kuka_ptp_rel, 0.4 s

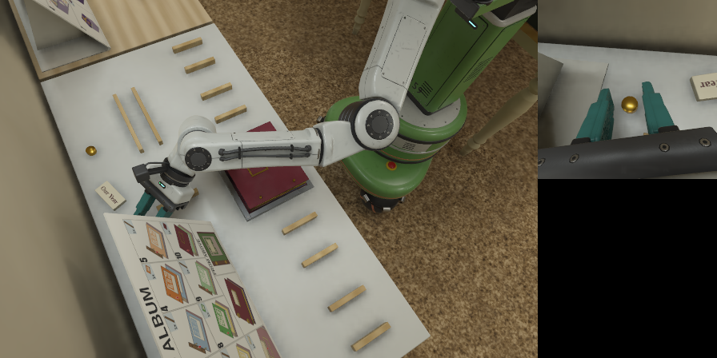R joints -48 60 76 76 -20 -58 129, 1037 126 40, 73 24 -63, 32 -95 1, 37. Torso joints 395. Base. Camera 966 440 773, -26 -34 -90, -87 50 6

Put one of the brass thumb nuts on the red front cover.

PTP_REL {A1 0.54, A2 -0.88, A3 0.30, A4 -1.91, A5 0.91, A6 1.86, A7 -0.24}
